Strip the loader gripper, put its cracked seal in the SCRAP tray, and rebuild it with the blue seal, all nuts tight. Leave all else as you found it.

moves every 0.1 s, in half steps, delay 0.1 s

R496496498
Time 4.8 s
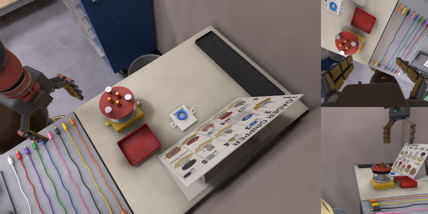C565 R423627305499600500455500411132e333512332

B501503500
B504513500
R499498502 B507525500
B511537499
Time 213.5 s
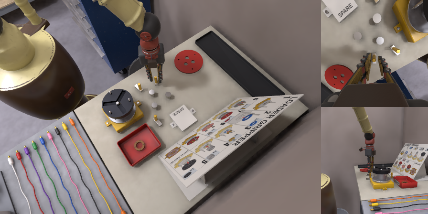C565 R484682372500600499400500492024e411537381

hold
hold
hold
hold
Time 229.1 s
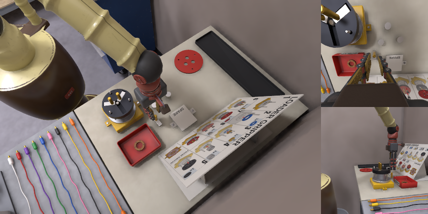C565 R485672328499600500581501559024e408537360

R496498498501500498500
hold
R498498499
R498500499500500500500
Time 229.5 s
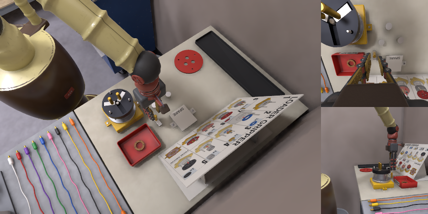C565 R484672328500600500580500560024e408537360

R498516499500496500500
R498534499500492500500
R498536499
R499528497
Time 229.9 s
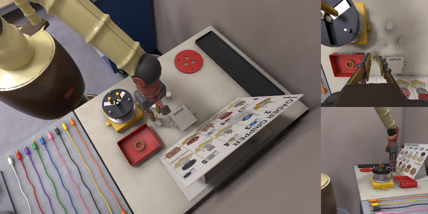C565 R485676328500600500578500562024e410539359

R498522499
R496518498
R498508499
hold
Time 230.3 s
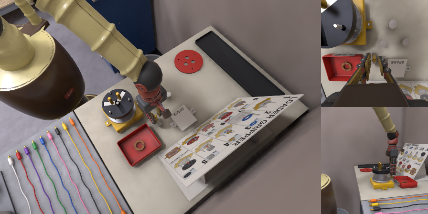C565 R485682327500600500578500563024e412542358

hold
R496496500500498500476
hold
hold
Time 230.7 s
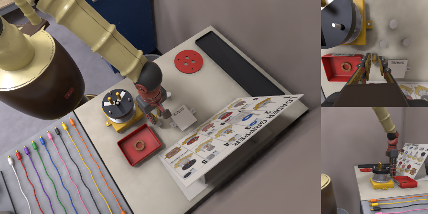C565 R485682327500600500577500563024e412543358

hold
hold
hold
hold
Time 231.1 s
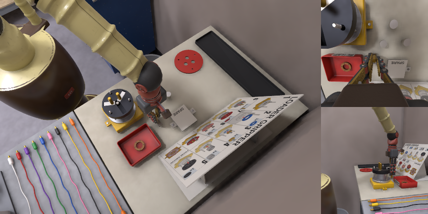C565 R485682327500600500577500563011e412543358

hold
hold
hold
hold
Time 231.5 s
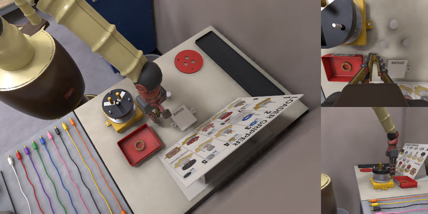C565 R485682327500600500577500563010e412543358

hold
R498468499
R494436499500502500500
R485402500
R466394503500504500500
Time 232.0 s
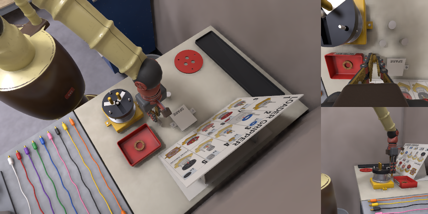C565 R485676327500600500578500563010e409539359

R447394506
R429406508502502501500
R415420509502502501500
R406434510501504503500
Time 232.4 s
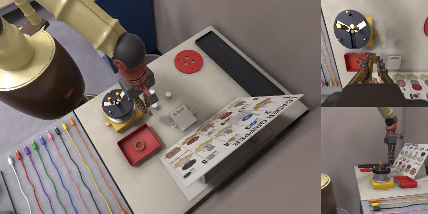C565 R475656329501600500579500561010e395526364

R408450510
R417464510501502503500
R438490508501502503500
R461514505
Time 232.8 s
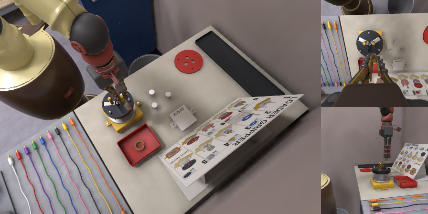C565 R457645331501600500580499560010e379517369

R480528500
R492530499
R496524500
R496518500
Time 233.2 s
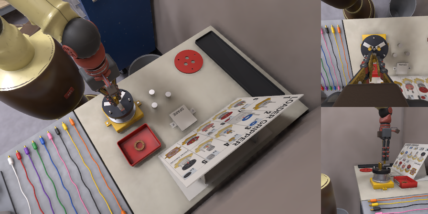C565 R452650332499600500581500559010e378517369

R496508500
hold
hold
hold
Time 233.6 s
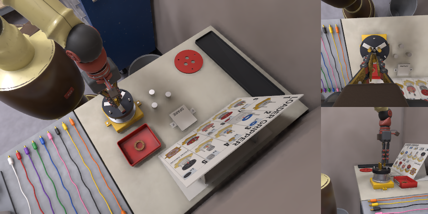C565 R452653332500600500581500559010e379518368

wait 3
R497498501500504500500
R496502500500508500500
R496510500
R496514498
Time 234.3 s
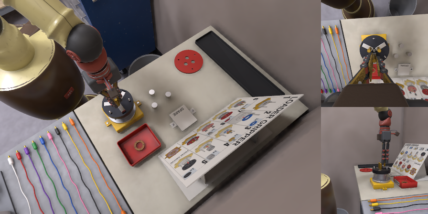C565 R452654332499600500582500557010e379518368

R496516498
R496520498
hold
R496522498
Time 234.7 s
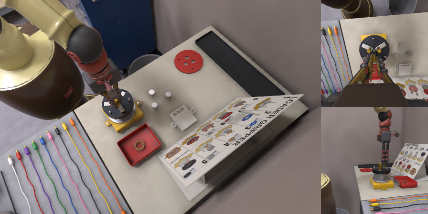C565 R452655332500600500583500556010e380519368

hold
hold
R496512500501500498500
R496504500
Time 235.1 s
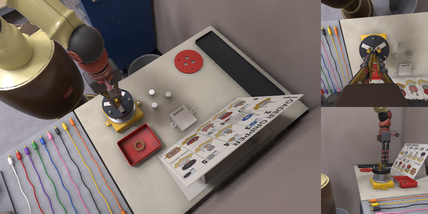C565 R452655332499600500583501556010e381519368

R496502498
R499502497
R496502500
R495502502
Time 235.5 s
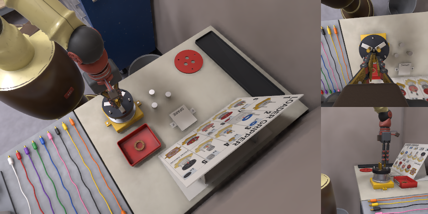C565 R453655332500600500583500556010e380519368

R491500505
R492494503
R491494500
R493496497
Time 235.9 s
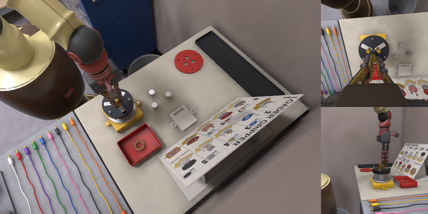C565 R452655332500600500583500556010e380518368

R493496495
R496498494
hold
R498496495
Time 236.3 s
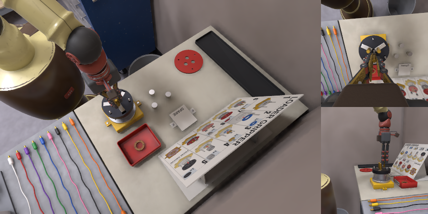C565 R452655332501600501583499556010e379518368

R500496496
hold
R498496499
R496496500
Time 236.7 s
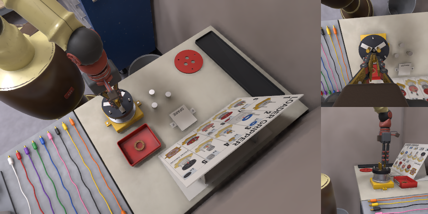C565 R452655332500600500583500556010e380518368

hold
hold
R496506498
R498514499
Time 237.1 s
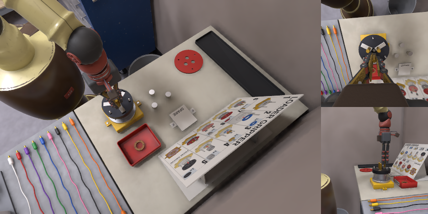C565 R452655332500600500583500556010e380518368

R498512499
hold
R498498499
hold
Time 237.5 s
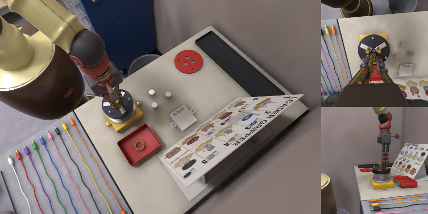C565 R452658332500600500583500556010e381519367

hold
hold
R498498499500500500514
hold
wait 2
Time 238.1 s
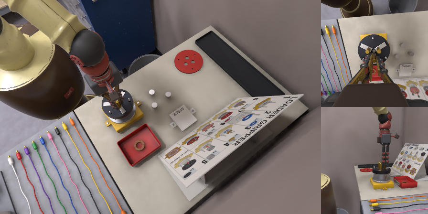C565 R452658332500600500583500556010e381519367

hold
hold
hold
hold
